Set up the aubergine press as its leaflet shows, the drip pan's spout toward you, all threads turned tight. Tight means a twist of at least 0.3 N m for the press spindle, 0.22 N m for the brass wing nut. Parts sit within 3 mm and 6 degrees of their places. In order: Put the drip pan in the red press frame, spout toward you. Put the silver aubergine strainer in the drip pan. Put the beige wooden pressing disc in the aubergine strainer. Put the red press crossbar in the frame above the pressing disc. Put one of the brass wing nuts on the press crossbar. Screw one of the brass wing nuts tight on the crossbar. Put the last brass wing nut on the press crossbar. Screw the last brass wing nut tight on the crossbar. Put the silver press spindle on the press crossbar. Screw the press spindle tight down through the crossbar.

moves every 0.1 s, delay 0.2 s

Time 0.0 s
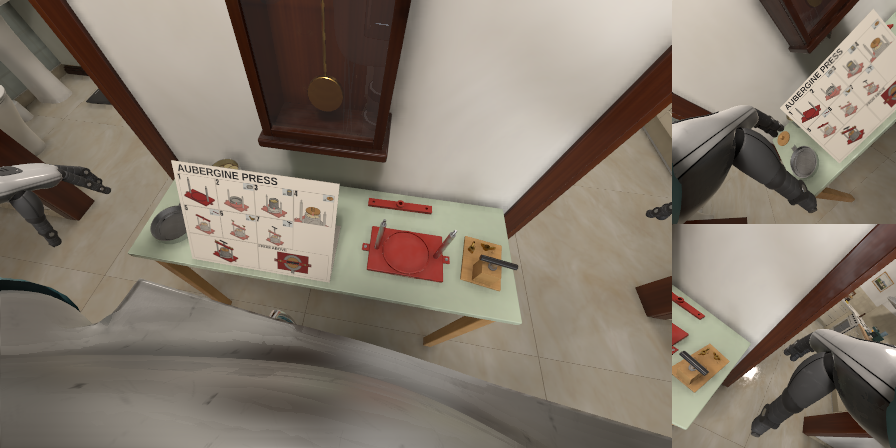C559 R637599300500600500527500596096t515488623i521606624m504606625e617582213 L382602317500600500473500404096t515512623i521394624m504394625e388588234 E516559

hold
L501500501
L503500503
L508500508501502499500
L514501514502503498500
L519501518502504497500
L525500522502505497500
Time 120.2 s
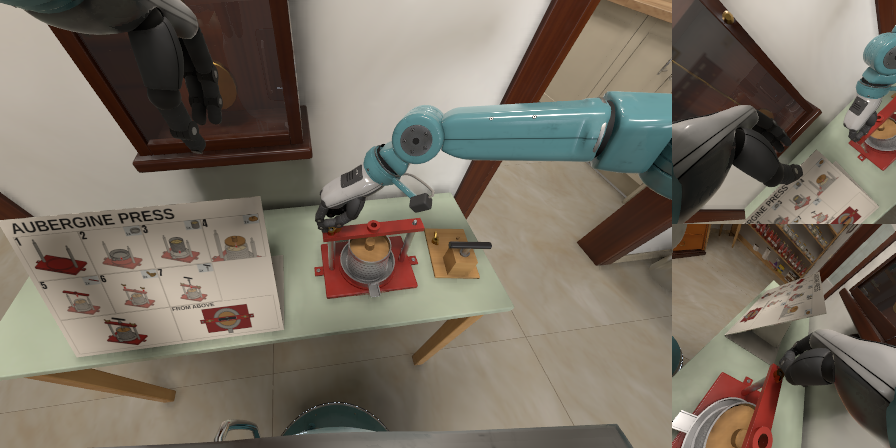C552 R502603329500600500400500504000t525576599i520580626m506540564e589538301 L465538311500600500503500400033t515477625i521430626m504430625e394508281 E498552

Ri499497500
R500500500
hold
R501496500t495482515i500496500m500497522
R507485502t489449527i500491500m499518556
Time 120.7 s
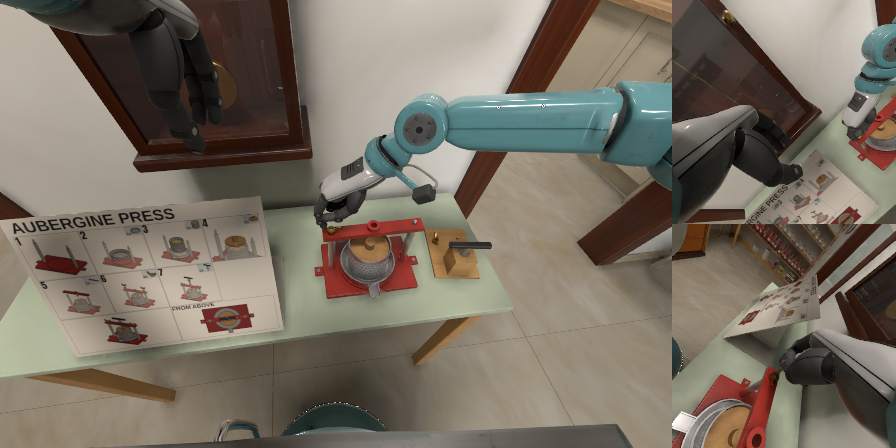C552 R502599329500600500400500504000t526577597i521583626m506540564e590536301 L465539311500600500503500400033t515477625i521430626m504430625e394508281 E498552

R517480506i500488500m498530556
R533491512t494468511i500499500m499530533
R547504516500501500500t499494501i500501499m500513508e526506486
R553511518t500483501i500495500m500504502e528509483
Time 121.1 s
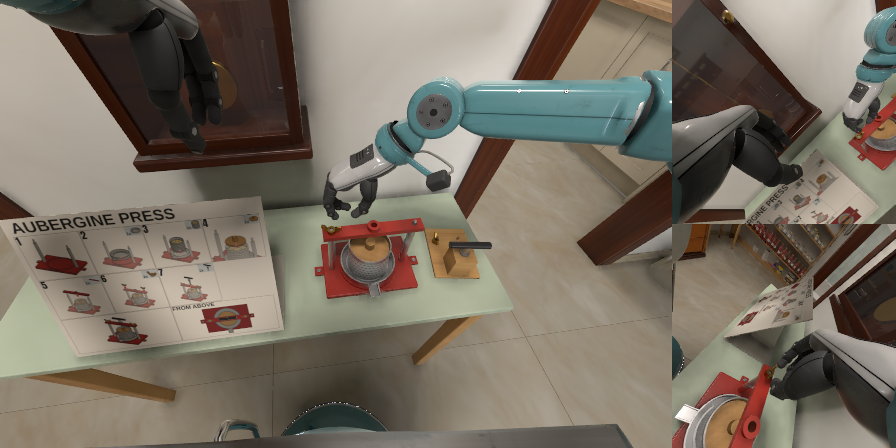C552 R507594331500600500400500504018t516533623i521572626m504560622e593534300 L465539311500600500503500400033t515477625i521430626m504430625e395508281 E498552

R553512518500501500500t500490500i500495500m500502500e524510484
R553513518t499498500i500496500e521511485
R553512519t500509499i500498499m500499499e518510486
R552513518500501500500t500501500i500499500m500501500e514509488
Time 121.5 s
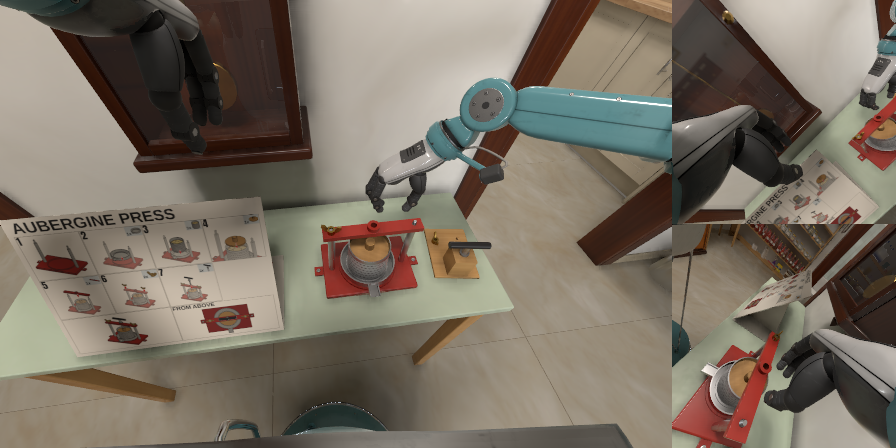C552 R529598338500600500400500506034t516520624i521570625m504567625e604538293 L465539311500600500503500400033t515477625i521430626m504430625e394508281 E498552

R551515518t500501500m500500501
R548521517500501499500t500507499i500496500m500498500
R544530515t500502500i500499500m499500500
R535540512m500501500
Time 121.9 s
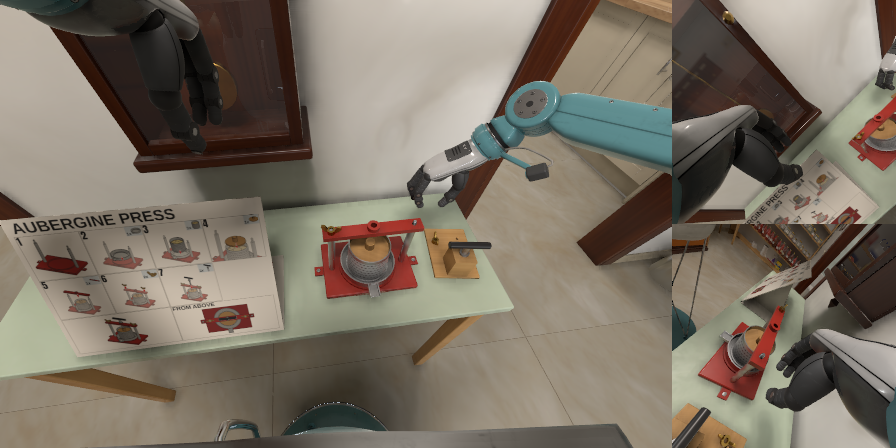C552 R552604346499600500400499507029t515524624i521569625m504568625e610543288 L465539311500600501503501400033t515477625i521430626m504430625e394508282 E498552

R525548509
R514551505e488523506
R506547502e487521506
R502537501e489518504
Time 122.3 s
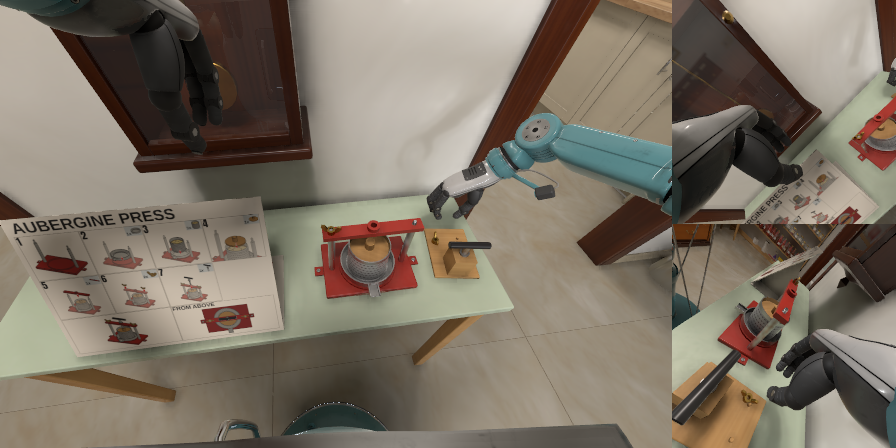C552 R565622350500600500400500507026t515526624i521568625m504568625e609552288 L465539311500600500503500400033t515477625i521430626m504430625e394508281 E498552

R500525500e492513502
R500512500
R500503500500501500500
hold
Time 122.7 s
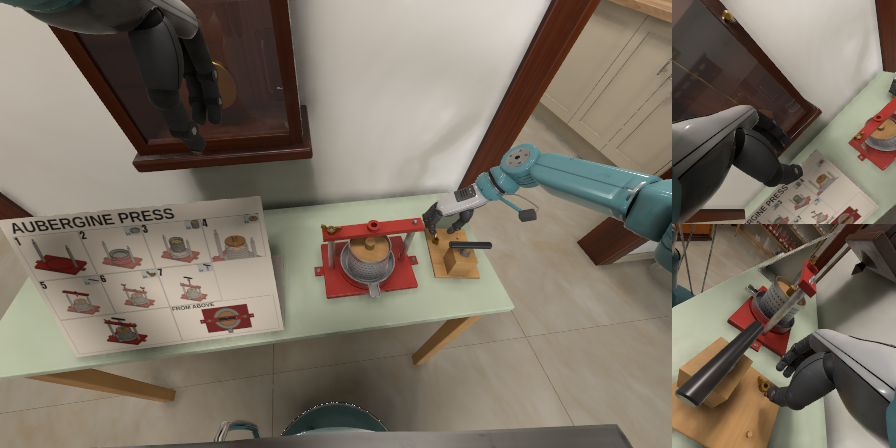C552 R566636350500600500400500507026t515526624i521568625m504568625e604559289 L465538311500600500503500400033t515477625i521430626m504430625e394508281 E498552

R500500500
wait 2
R499510500
R499520500
R499524500
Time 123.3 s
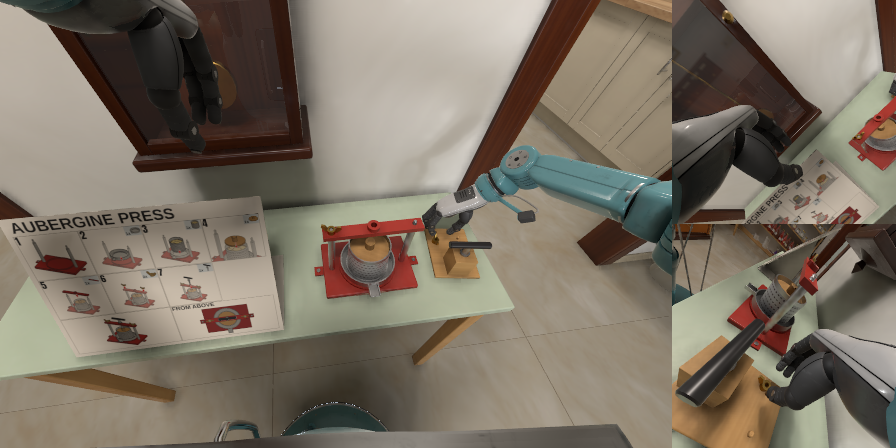C552 R566636351500600500400500508026t515526624i521568625m504568625e604559289 L465538311500600500503500400033t515477625i521430626m504430625e394508281 E498552

R500520500
R500512500
hold
hold
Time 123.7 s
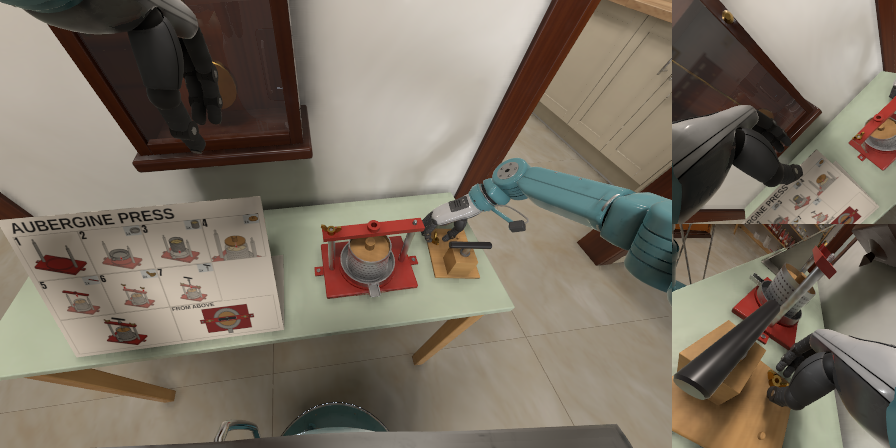C552 R566644351500600500400500508026t515526624i521568625m504568625e599565290 L465538311500600500503500400033t515477625i521430626m504430625e394508281 E498552

R500500500
Rt500502500i500498500m500497500
Rt500504500i500495500m500495500
Rm500495500
Rt500504500i500501500m500495500
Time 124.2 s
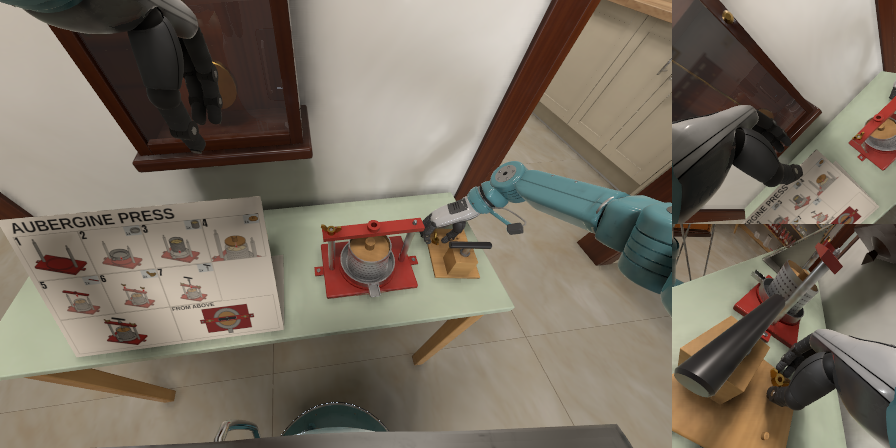C552 R566646351500600500400500508026t515526624i521567625m504567625e599566290 L465538311500600500503500400033t515477625i521430626m504430625e394508281 E498552

Rt500503500i500501500m500495500
Rt500503500m500495500
Rt500503500m500495500
Rt500503500m500495500
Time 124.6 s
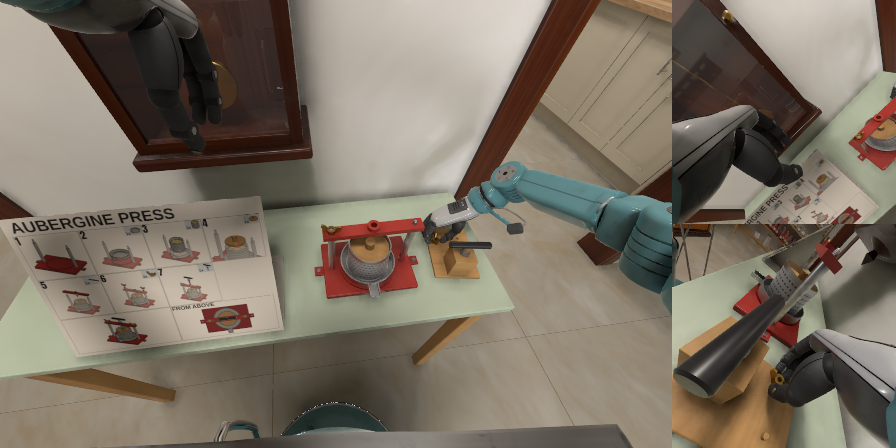C552 R566646351500600500400500508018t516531624i521566626m504561625e599566290 L465538311500600500503500400033t515477625i521430626m504430625e395508281 E498552

Rt500501499i500497499m500499499
Rt500505498i500495498m500499498
Rt500506498i500495499
Rt499502499i500499500m500498499
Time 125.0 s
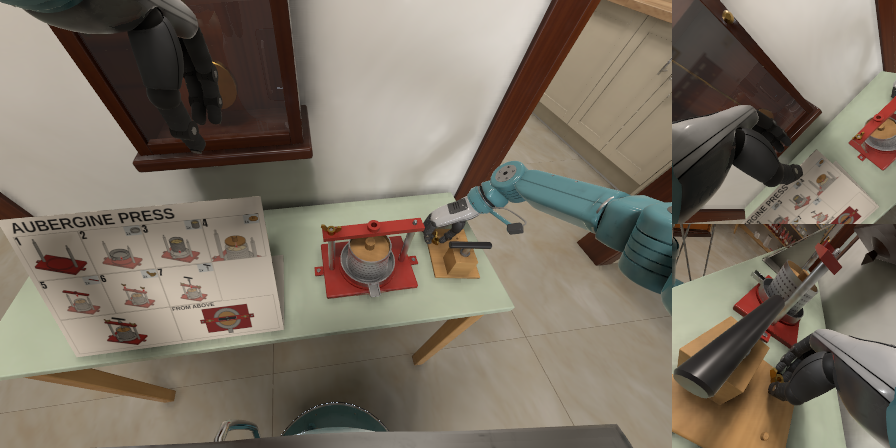C552 R566646351500600500400500508014t516532624i521566625m504557626e599565290 L465538311500600500503500400033t515477625i521430626m504430625e395508281 E498552

Rt499500500
hold
hold
R500487500m500499500
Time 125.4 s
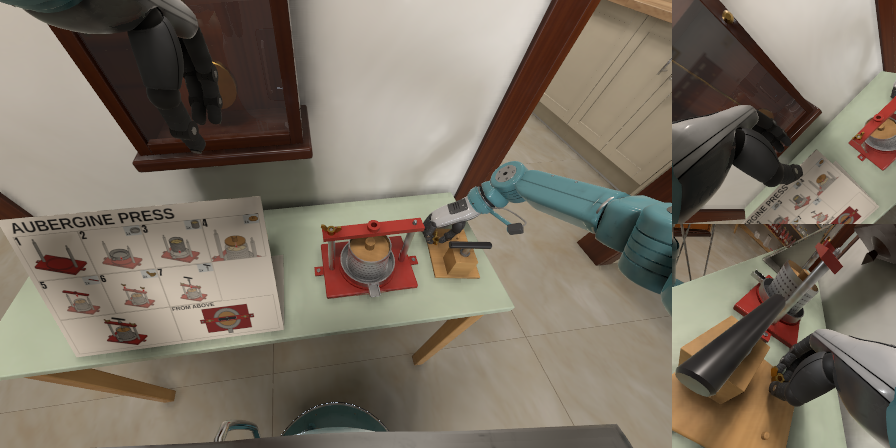C552 R566646351500600500400500508012t516534623i521562625m504558625e599566290 L465538311500600500503500400033t515477625i521430626m504430625e394508281 E498552

R500473500
R500463500t500502500e517476496
R500458500m500499500e516473496
R499456499t500499501i500500501m500498500e515474495
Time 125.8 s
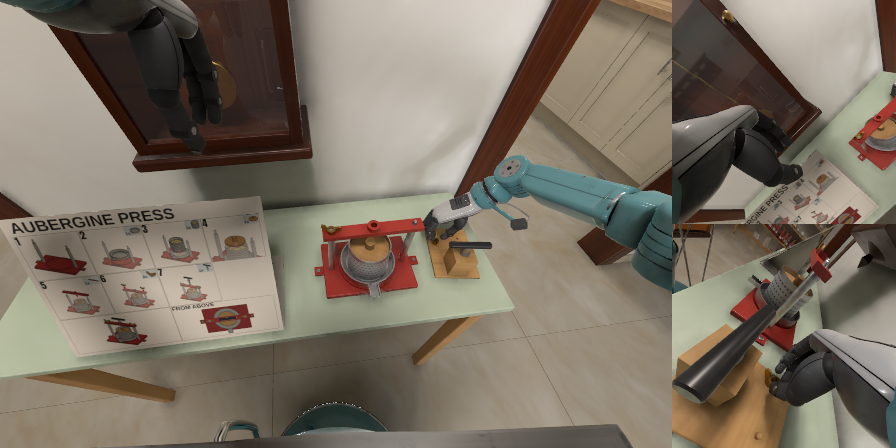C552 R566640351500600500400500508011t515534624i521563625m504557625e602562290 L465538311500600500503500400033t515477625i521430626m504430625e394508281 E498552

R496456498t500502501i500498501m500496500
R490457496500501500500t500503500i500496500m500496500
R484460492t500505500i500494500m500495500
R475465487499502500500t500505500i500495500
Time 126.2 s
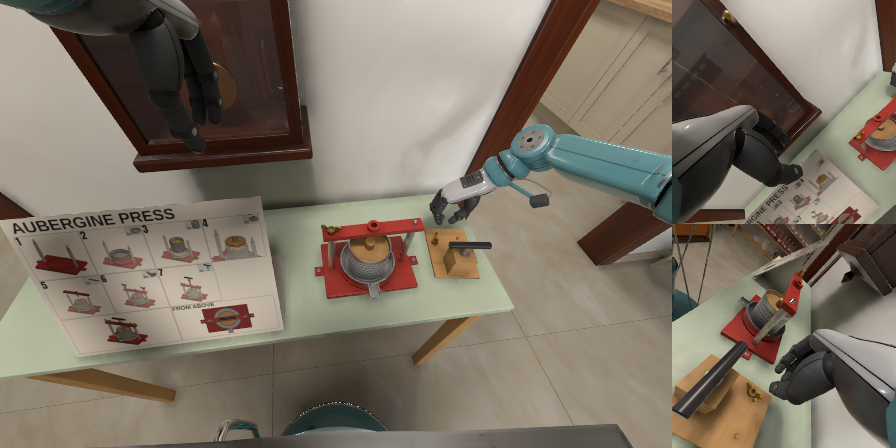C552 R565622350500600500400500508009t515534624i521563626m504555625e608552288 L465539311500600500503500400033t515477625i521430626m504430625e394508281 E498552

R480480490i500495500
Rt500504500i500494500
R499500500500500501500t500503500i500494500
Rt500504499i500498499m500499500
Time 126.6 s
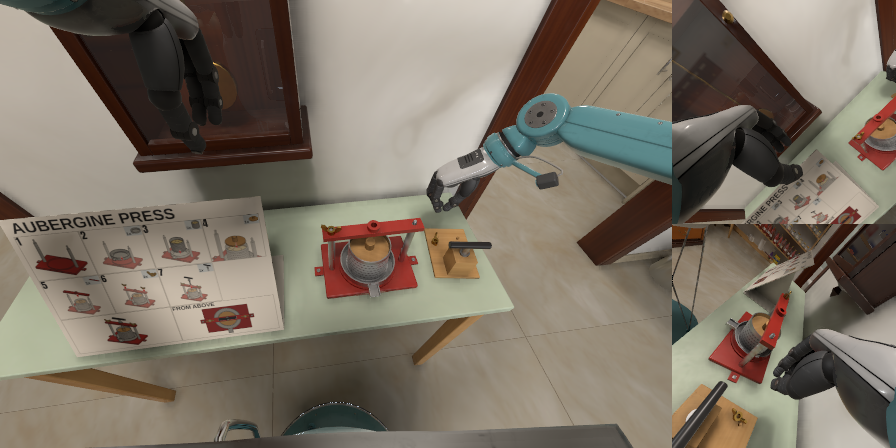C552 R557608346501600500401501510000t516540624i521556626m504550625e612545286 L465539311500600500503500400033t515477625i521430626m504430625e395508281 E498552

R500500500t500508497i500496497m500498499
R500500500t500506498i500497498
R501503500t500503499i500498499m500500499
R504514502500502500500t500496500i500503500m500505500
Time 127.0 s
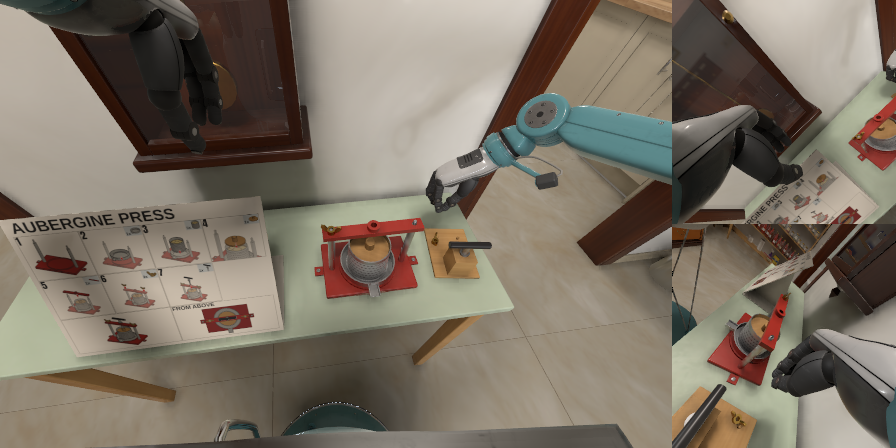C552 R557608346500600500401500510000t515543624i521553625m504550625e612545285 L465539311500600500503500400033t515477625i521430626m504430625e394508281 E498552

R508526504500504500500t500488501i500511501m500509501
R511537505500505500500t500484501i500510500m500512500
R513542506500506500500t500487500i500511500m500513500
R513542506500506500500
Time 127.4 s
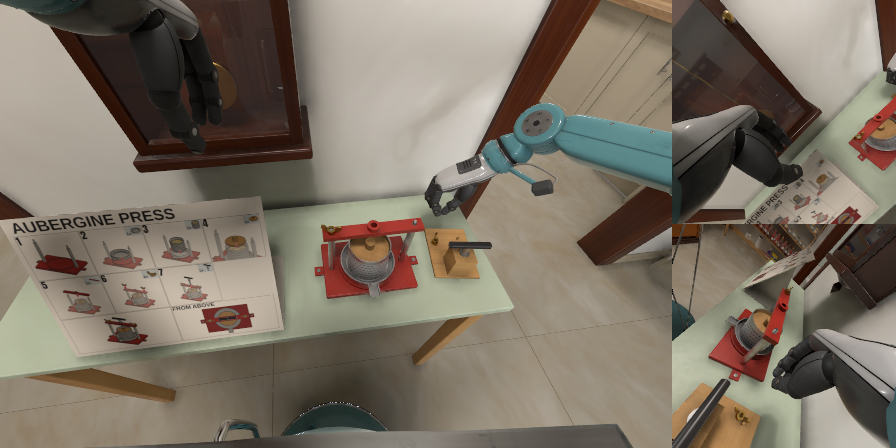C552 R558614347500600500401500513002t515539624i521557625m504555625e612548285 L465539311500600500503500400033t515477625i521430626m504430625e394508281 E498552

R511537505501506500500e494515502
R508528504501504500500
R506518503500503499500
R502509501
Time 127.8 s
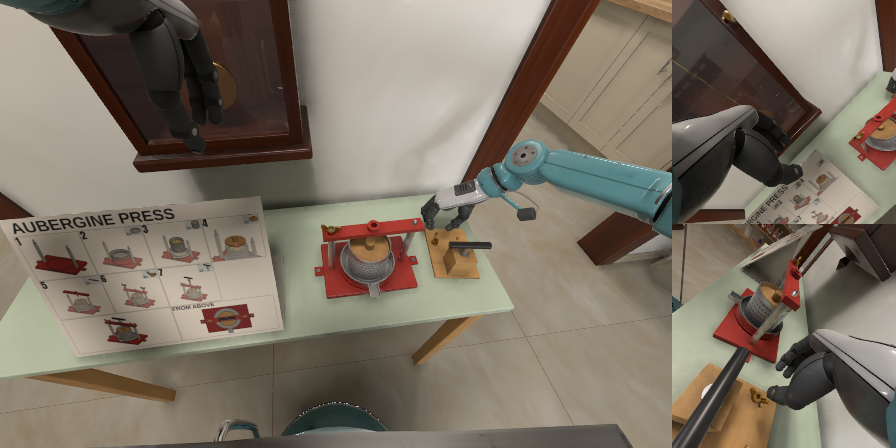C552 R563629349499600499402500520025t515527624i521567625m504567625e609556286 L465539311500600500503500400033t515477625i521430626m504430625e394508281 E498552

hold
R500500500501500500500
hold
hold
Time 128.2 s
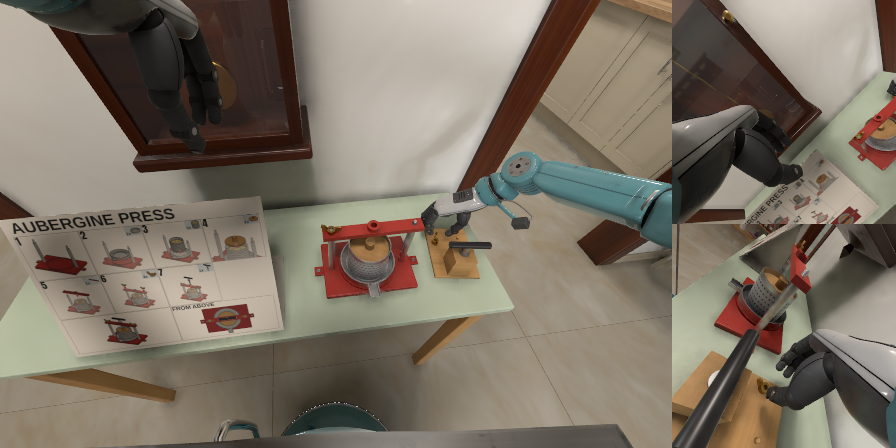C552 R565636350500600499403500524027t515526624i521568625m504567625e608558286 L465539311500600500503500400033t515477625i521430626m504430625e394508281 E498552

hold
hold
R501511499
R502521499
R501524500
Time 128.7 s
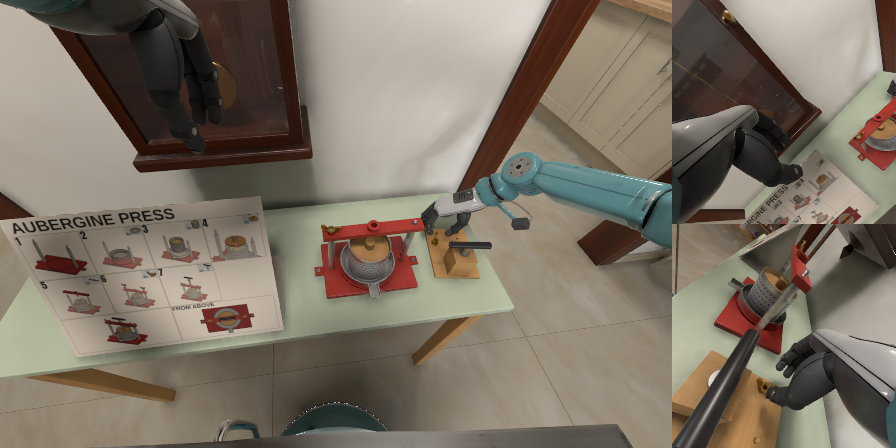C552 R565636350500600500403500524027t515526624i521568625m504567625e608558286 L465539311500600500503500400033t515477625i521430626m504430625e394508281 E498552

R500520500
R501512500
R501505500
hold
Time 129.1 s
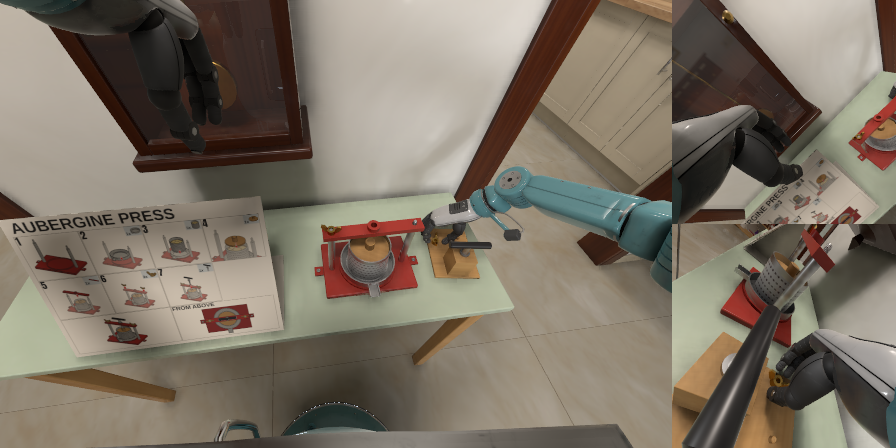C552 R565646350500600500403500524027t515526624i521568625m504567625e605564287 L465539311500600500503500400033t515477625i521430626m504430625e394508281 E498552

hold
R500500500t500502500i500497500m500498500
Rt500504500i500495500m500496500
Rt500504500i500495500m500496500
Rt500504500i500495500m500495500
Rt500504500i500495500m500495500
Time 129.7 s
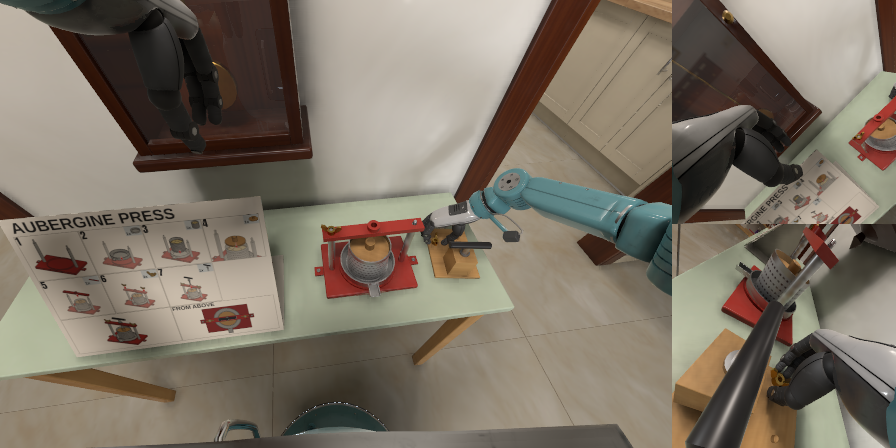C552 R566646350500600500403500524023t515528624i521565625m504566625e604565287 L465539311500600500503500400033t515477625i521430626m504430625e394508281 E498552

Ri500494500m500495500
Rt500504500i500494500m500495500
Rt500504500m500495500
Rt500501500i499498499m500500499
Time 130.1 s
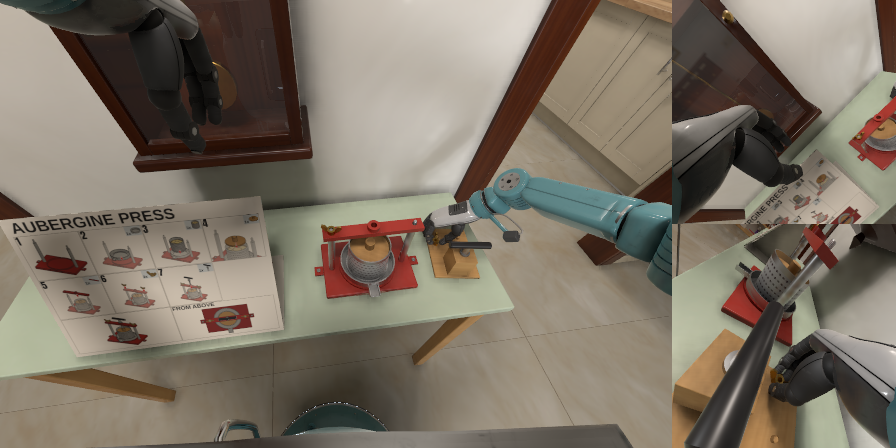C552 R566646350500600500403500524013t515532624i521560626m504560625e604565287 L465539311500600500503500400033t515477625i521430626m504430625e394508281 E498552

Rt500505498i499496498m500499499
Rt500507498i499495498
Rt501508498m500497500
Rt501507498i500495499m500497499
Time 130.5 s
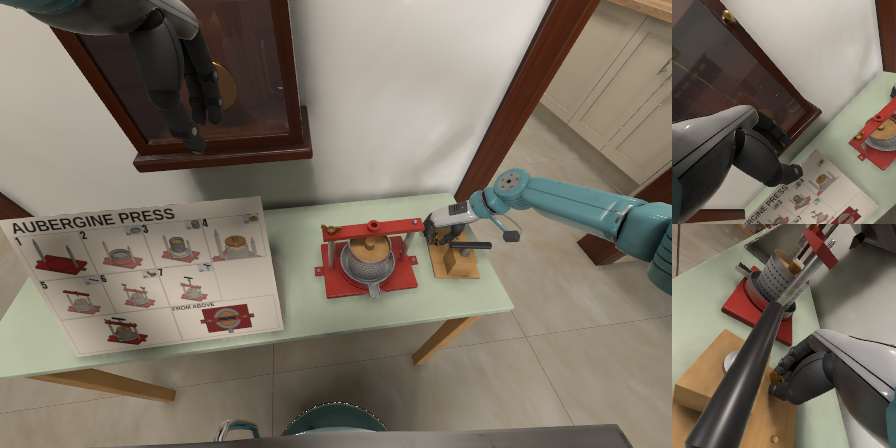C552 R566646350500600500403500524010t515532625i521557626m504558625e604565287 L465539311500600500503500400033t515477625i521430626m504430625e394508281 E498552

hold
hold
R500487500
R500474500
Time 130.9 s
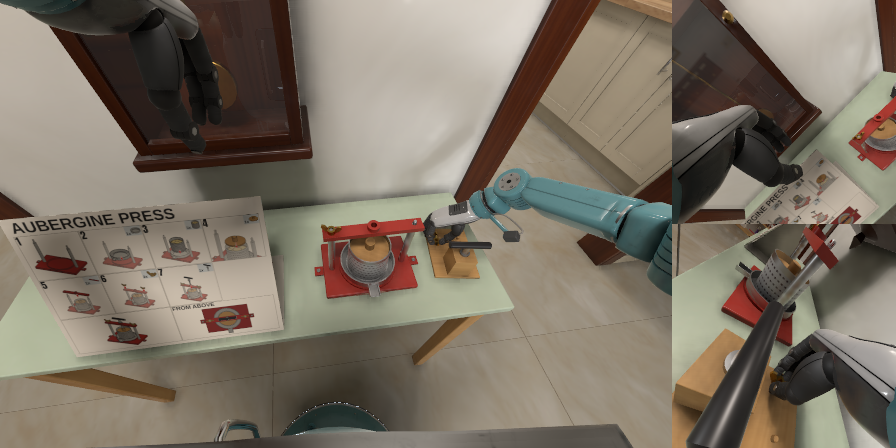C552 R566646350500600500403500524009t515533624i521557626m504557625e604565287 L465539311500600500503500400033t515477625i521430626m504430625e394508281 E498552

R500462500e514477497
R499458499e514474497
R498455499
R496455498
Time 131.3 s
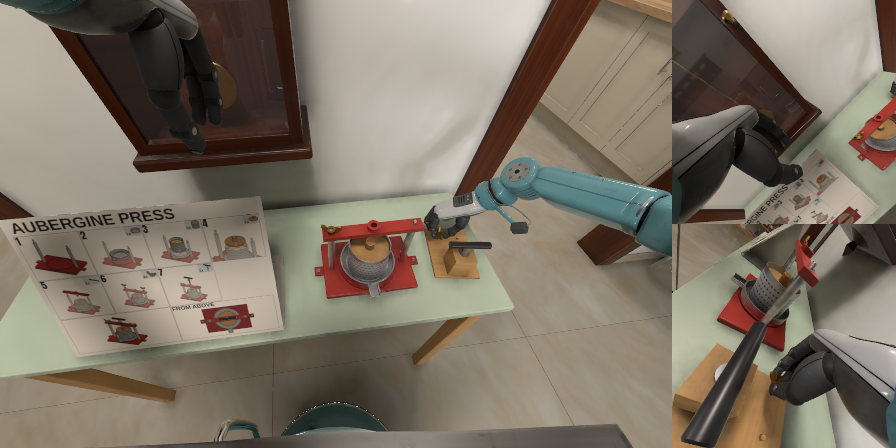C552 R566636350500600501403500524009t515533624i521557626m504557625e608559286 L465539311500600500503500400033t515477625i521430626m504430625e394508281 E498552

R490456496499499501500
R483459492499498500500
R473464488500496500500e503481500
R465469484500495500500e500482502
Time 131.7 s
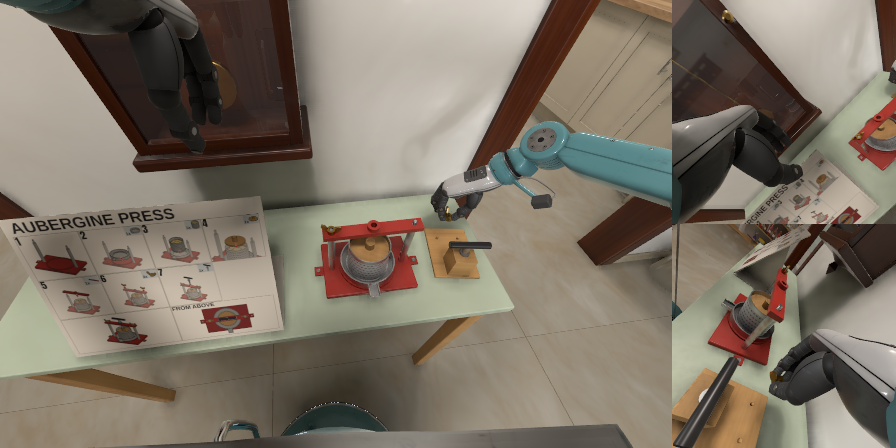C552 R563617349500600500403500524009t515533624i521557626m504557625e613549283 L465538311500600500503500400033t515477625i521430626m504430625e394508281 E498552

R462478483500495500500e497488504
R464486483500496500500e494493507
R472493487499497501500e494496506
R480496491499497501500
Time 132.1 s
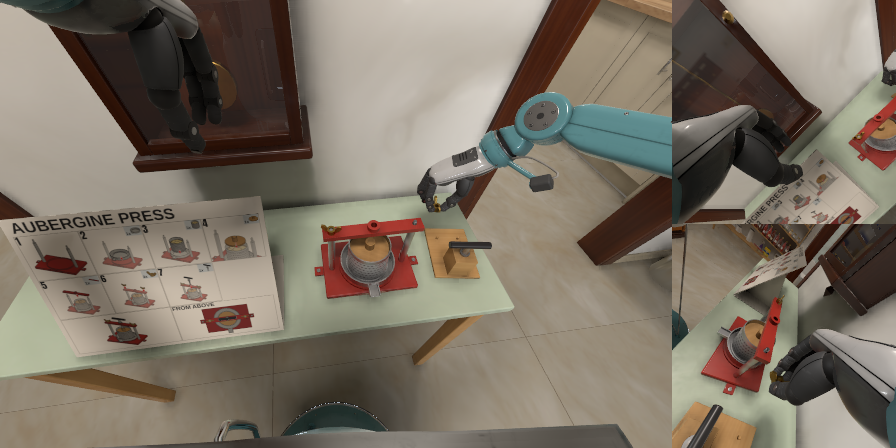C552 R552605344501600501402500518009t515533624i521557626m504557625e614542284 L465538311500600500503500400033t515477625i521430626m504430625e394508281 E498552

R489498495
hold
hold
hold
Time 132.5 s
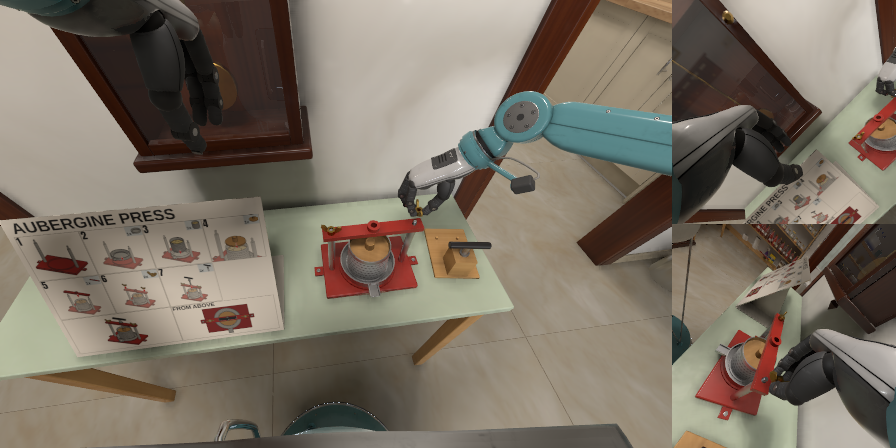C552 R541602339500600500401500513009t515533624i521557626m504557625e612541286 L465539311500600500503500400033t515477625i521430626m504430625e394508281 E498552

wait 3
R499503496
R498505493
R498506493
R499505495
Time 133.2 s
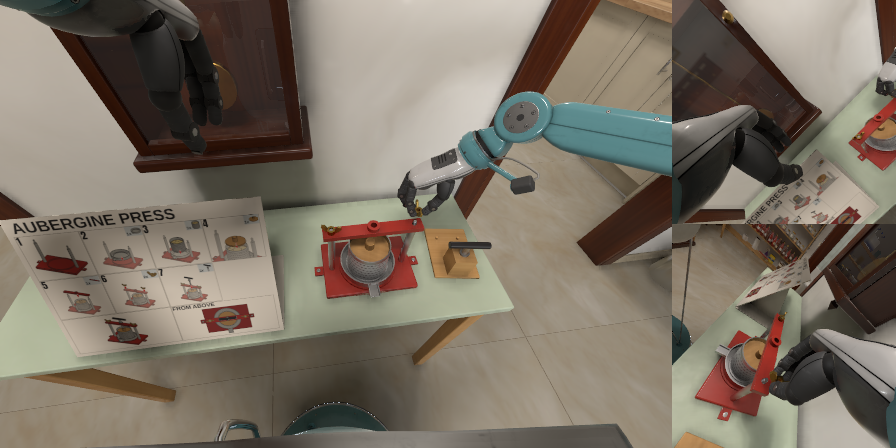C552 R541603338500600500401500514009t515533624i521557626m504557625e612542286 L465539311500600500503500400033t515477625i521430626m504430625e394508281 E498552

R499505497
R500505499
R500505500
R500504500
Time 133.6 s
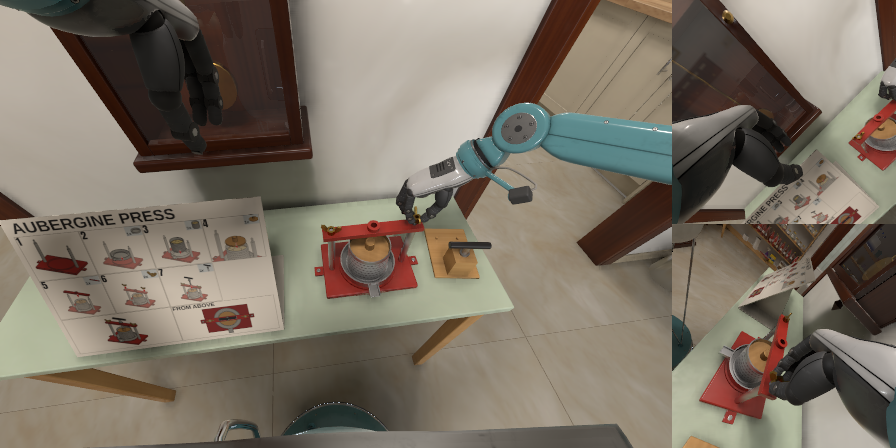C552 R540605336500600500401500514009t515533624i521557626m504557625e613542285 L465539311500600500503500400033t515477625i521430626m504430625e394508281 E498552

hold
R500501500
hold
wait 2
R500501500500512499500
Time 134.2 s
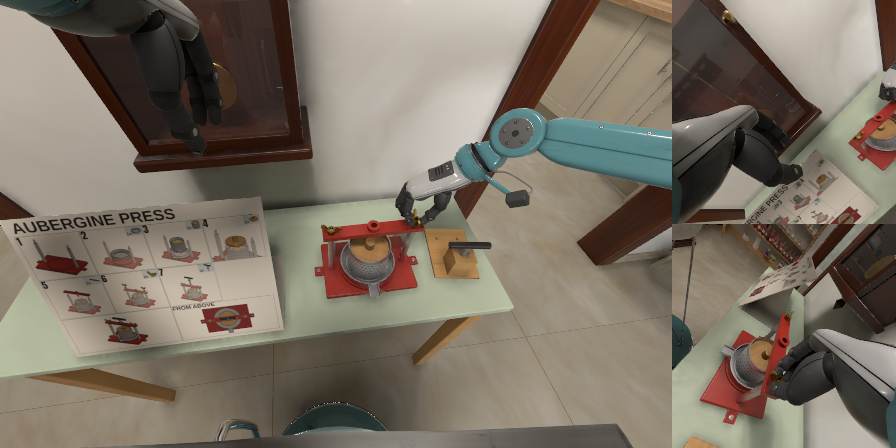C552 R540607336500600500401500514009t515533624i521557626m504557625e612543285 L465539311500600500503500400033t515477625i521430626m504430625e394508281 E498552

R500501500500523499500
R500501500501527500500
R500501501500528500500e506488494
R500501501500528500500
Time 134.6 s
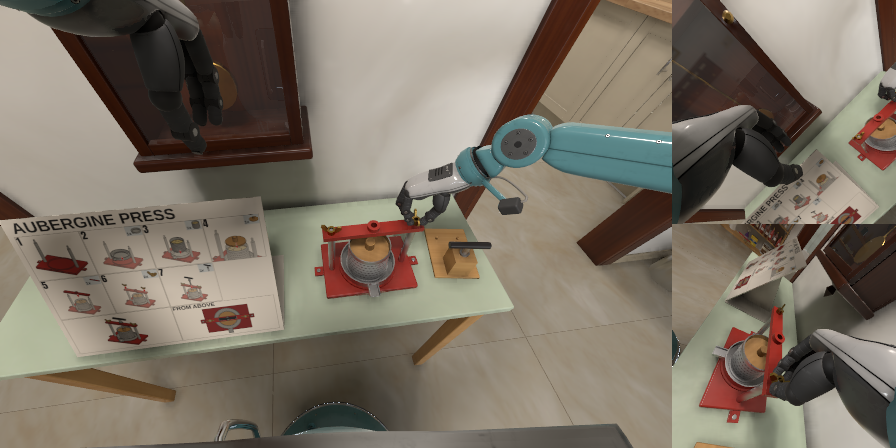C552 R540607336501600500406501534009t514533624i521556626m504558625e614542284 L465539311500600500503500400033t515477625i521430626m504430625e394508282 E498552

R500500501500526500500
R500500501500516501500
R500500501500506501500t502505499
Ri499497499
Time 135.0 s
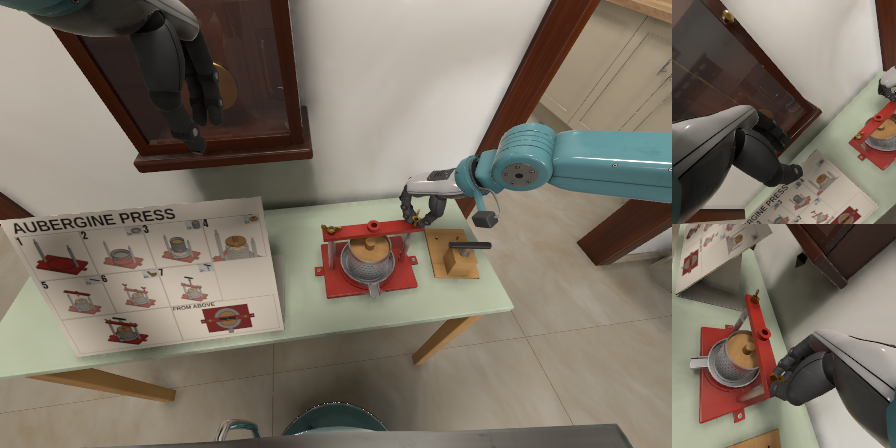C552 R540607336501600500423501564009t514533624i521556626m504558625e616538282 L465539311500600500503500400033t515477625i521430626m504430625e395508282 E498552

hold
Rt502504499i500498499m500498499
Rt501501500i500499500m500499500
R501499500t500499500i500501500m500501500
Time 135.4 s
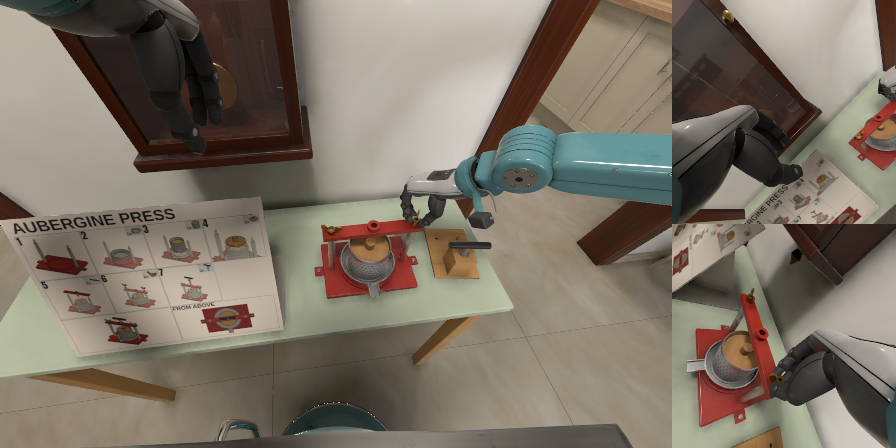C552 R540607336500600500426500568010t515532624i521556626m504558625e616538282 L465539311500600500503500400033t515477625i521430626m504430625e394508281 E498552

Rt500499500i500501500m500502500
Rt500498500i500502500m500502500
R500499501t500497500i500502500m500503500
R500498500t500495500i500507500m500506500
R500495500t500498500i500508499
R500492500i500505500
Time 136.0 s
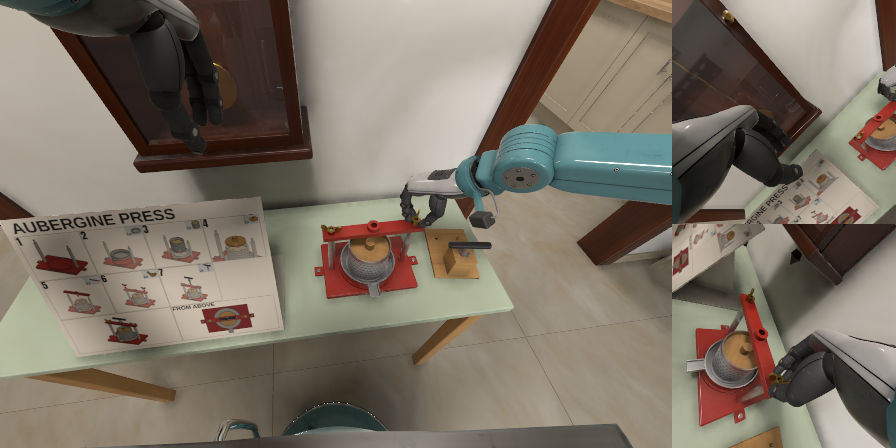C552 R540606336500600500427500568015t514530624i521559626m503560625e616538282 L465539311500600500503500400033t515477625i521430626m504430625e394508281 E498552

R500488500t501501500
R500487500m501500500
R500491500
hold
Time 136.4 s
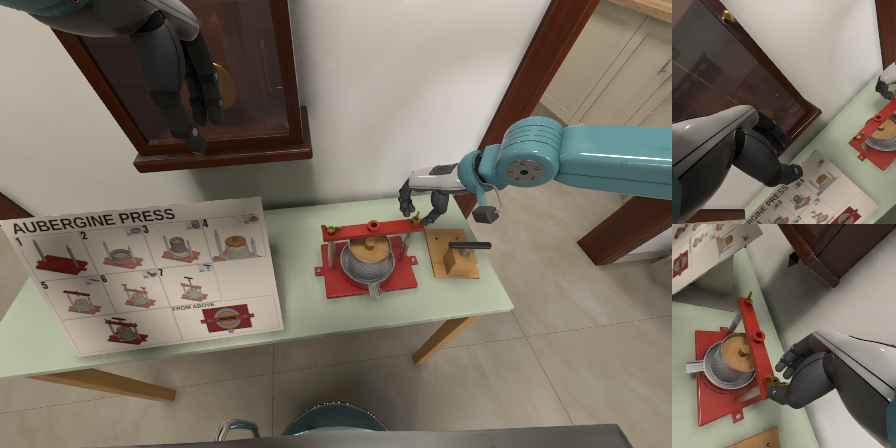C552 R540603336500600500426500568023t515528624i521566626m503565625e616537281 L465539311500600500503500400033t515477625i521430626m504430625e394508281 E498552

hold
hold
Rt501515498i499507500m500489497
Rt503526491m500487494
Rt504527488i500508499m500487493
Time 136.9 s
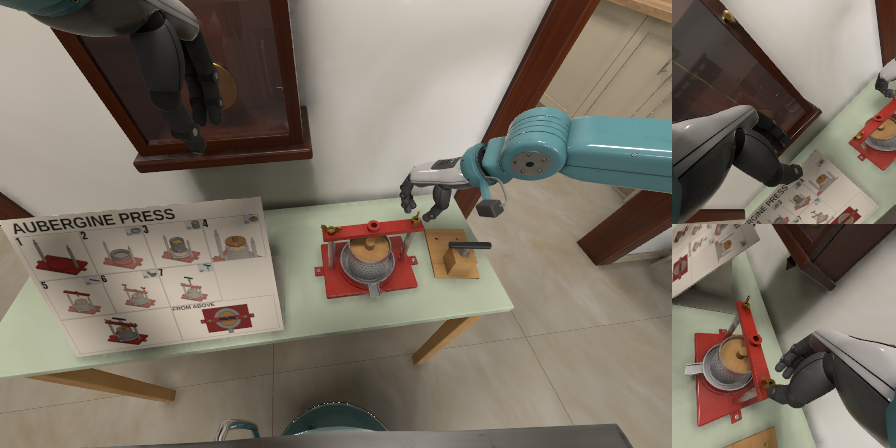C552 R540601336500600500426500568022t515529624i521566626m504565625e617536281 L465539311500600500503500400033t515477625i521430626m504430625e394508281 E498552

Rt505525485i500507499m501488492
Rt505522483m501488492
Rt505519483m500489491
Rt504515486m500490491
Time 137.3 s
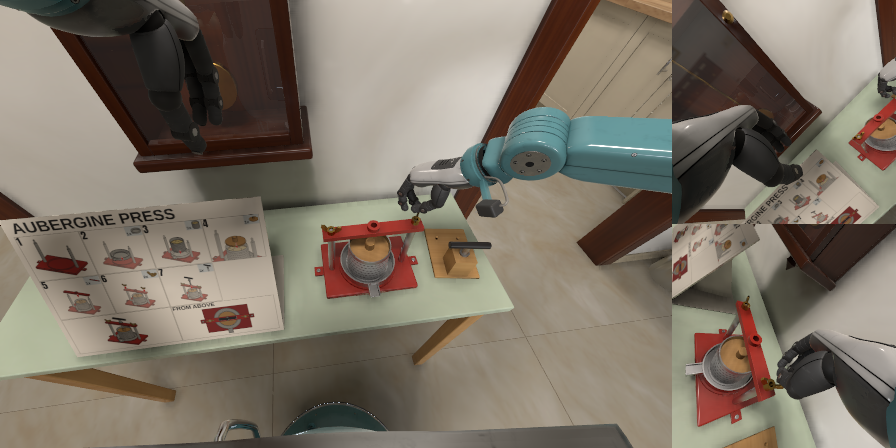C552 R540601336500600500427500568000t520558613i521575625m505549618e617536281 L465539311500600500503500400033t515477625i521430626m504430625e394508281 E498552

Rt503512489m500491490
Rt502508493m500491489
Rt501506495m500492489
Rm500494490
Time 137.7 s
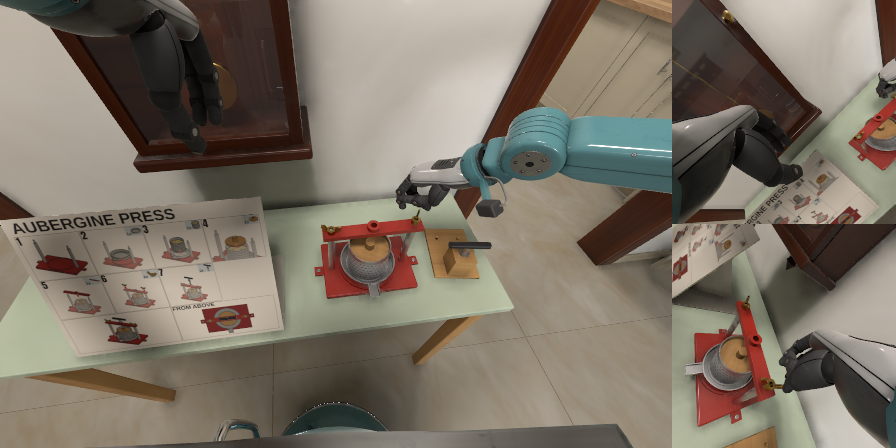C552 R540601336500600500426500568000t524576599i521580625m505537607e617536281 L465539311500600500503500400033t515477625i521430626m504430625e394508281 E498552

Rt501505492m500496492
R501500499t502505490m500498494
R509500493t501505493m500500495
R519501487t501505493m500501495
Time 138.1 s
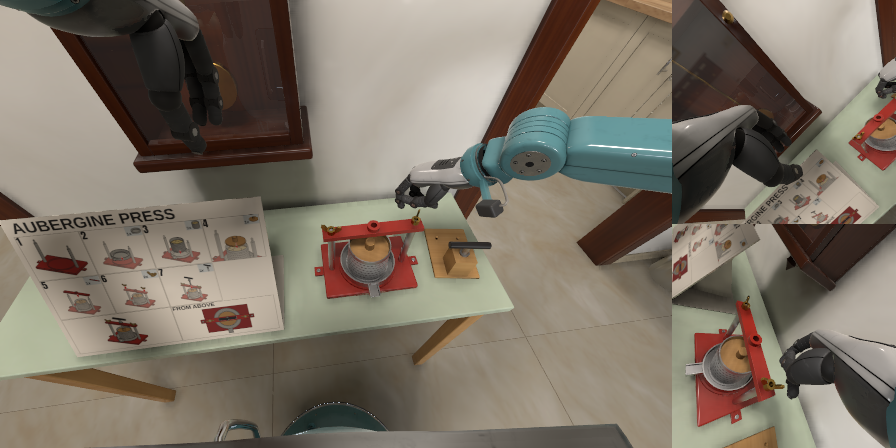C552 R540601336500600500426500568000t525578599i521583625m505527592e617536281 L465539311500600500503500400033t515477625i521430626m504430625e394508281 E498552

R525501483m500501496
R525503482m500501496
R517509488m500501496
R507513494m500501496
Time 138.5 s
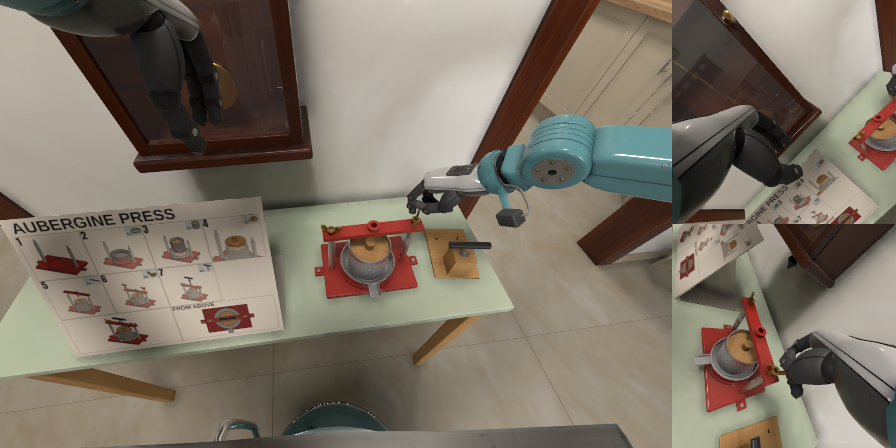C552 R547601332500600500427500568000t525578597i521583625m505527585e622537274 L465539311500600500503500400033t515477625i521430626m504430625e394508281 E498552

R496510495500498500500m500501496e499500502
R489503495500496500500m500502496
R485500499500495500500m500502496
R484500506500495500500i500494500m500502496
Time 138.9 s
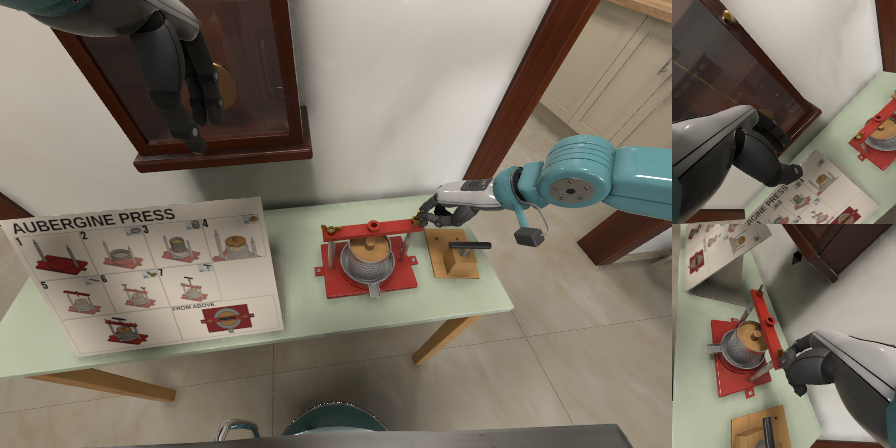C552 R550605327500600500426500567000t525578597i521583625m505528580e624538270 L465539311500600500503500400033t515477625i521430626m504430625e394508281 E498552

R486500512500494500500i501491501m500502496
R490500517500494500500i501492501m500502496
R498501519500495500500m500502496
R505501519500495500500i499490501m500502497
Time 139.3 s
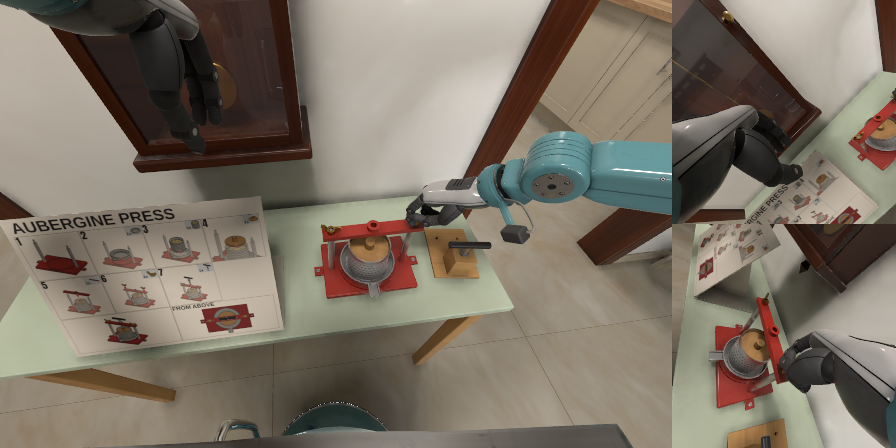C552 R545605329500600500421500561000t525577598i521582625m505531575e621537275 L465539311500600500503500400033t515477625i521430626m504430625e394508281 E498552

R512500515500495500500i498488500m500503497
R516500511500495500500i497485498m500503497
R518500505500495500500i496486498m500503497
R518501498500495500500m500503497
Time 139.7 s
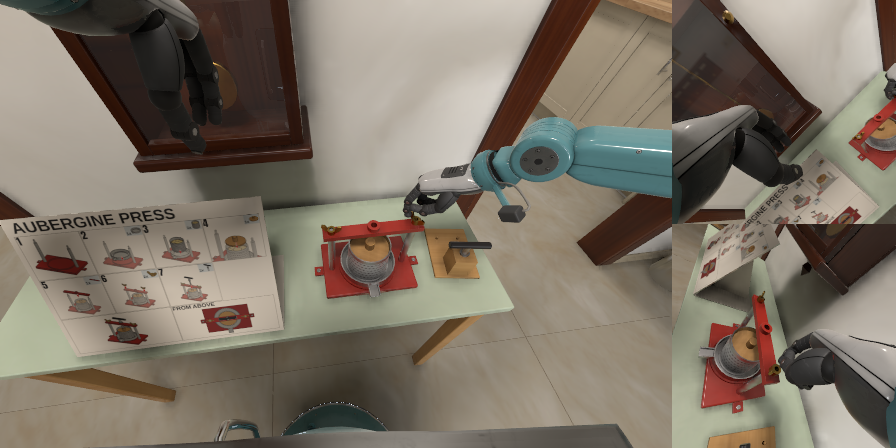C552 R546605336500600500416500554000t526576598i522582627m505534570e618538279 L465539311500600500503500400033t515477625i521430626m504430625e395508281 E498552

R516501491500495500500m500503497
R511501487500495500500m500503497
R504500484500495500500i499487499
R497500484500495499500
